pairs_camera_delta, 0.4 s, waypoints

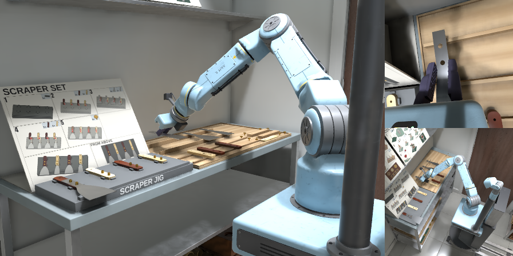R -98 11 1360, -54 60 59, 65 -15 75, 20. Base. Camera 363, 0 -98 -20

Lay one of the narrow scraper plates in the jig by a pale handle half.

position x=+78 y=+12 z=-85 rotation rx=-0.1 ry=+0.0 rz=+0.0 grip=-20
